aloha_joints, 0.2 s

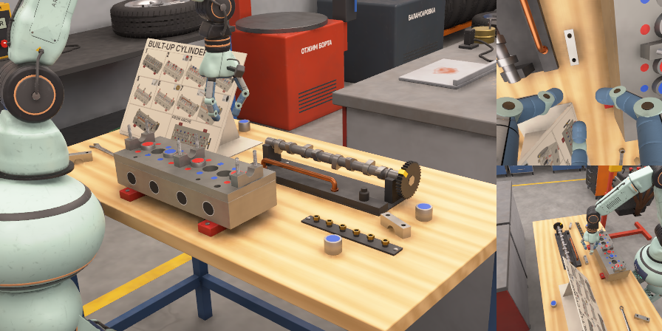R joints 18 13 116 4 44 -157, 385 -125 174, -1 0 -100, -74 68 1, 44, tips 0 -30 147, 26 15 146, -26 15 146. Torso joints 267. Base. Camera -647 -1248 655, 65 66 -38, 69 -72 -6
[0.310, 0.222, 2.017, 0.063, 0.775, -2.749, 0.31, 0.000, -0.030, 0.147, 0.026, 0.015, 0.146, -0.026, 0.015, 0.146, 0.267, 0.000, 0.000, 0.000]

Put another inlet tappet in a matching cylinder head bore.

[0.295, 0.354, 1.829, 0.062, 0.818, -2.723, 0.31, 0.000, -0.030, 0.146, 0.026, 0.015, 0.146, -0.026, 0.015, 0.146, 0.267, 0.000, 0.000, 0.000]
